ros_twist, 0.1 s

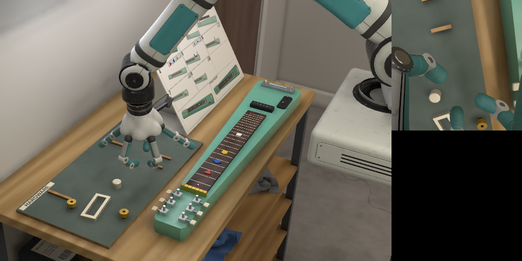R 573 155 85, -3 -10 -99, -38 92 -8, 46, tips 0 -31 133, 113 -36 129, 18 25 133, -18 25 133, -113 -37 129. Base. Camera -56 1243 976, 35 -77 -54, -90 -44 4

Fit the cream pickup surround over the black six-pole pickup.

twist: {linear: {x: 0.056, y: 0.147, z: 0.005}, angular: {x: 0.09, y: -0.02, z: 1.43}}
gripper: {position: 0.046}
thumb: {thumb_x: 0.000, thumb_y: 0.000, thumb_z: 0.000}
index: {index_x: 0.000, index_y: 0.000, index_z: 0.000}
middle: {middle_x: 0.000, middle_y: 0.000, middle_z: 0.000}
ring: {ring_x: 0.000, ring_y: 0.000, ring_z: 0.000}
little: {little_x: 0.000, little_y: 0.000, little_z: 0.000}
cmd_vel: {linear: {x: 0.000, y: 0.000}, angular: {z: 0.00}}
